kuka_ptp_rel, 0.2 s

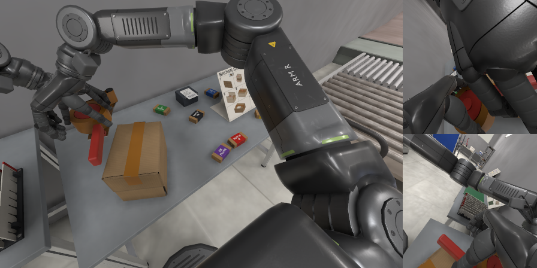R joints 115 17 -104 80 139 -54 -36, 455 72 396, -5 8 -100, 4 100 7, 86, tips 28 -28 116, 21 73 125, 4 73 126, -12 73 122, -28 74 109. L joints 85 15 -55 53 94 -87 -47, 581 44 350, -1 -3 -100, -10 99 -3, 96, tips 14 15 122, 21 -105 124, 4 -102 126, -13 -100 122, -27 -94 108. Torso joints 339. Base. Head -32 46. Camera 67 -45 671, 58 -37 -73, -53 -85 1

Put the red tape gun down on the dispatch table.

R: PTP_REL {A1 0.10, A2 0.25, A3 0.00, A4 0.35, A5 -0.02, A6 0.11, A7 0.07}
R: GRIP(86.2)
L: PTP_REL {A1 0.00, A2 0.01, A3 -0.03, A4 0.30, A5 -0.05, A6 0.03, A7 0.26}
L: GRIP(88.4)
SET_base({forward 10.4, left 21.1, turn_left -5.92})
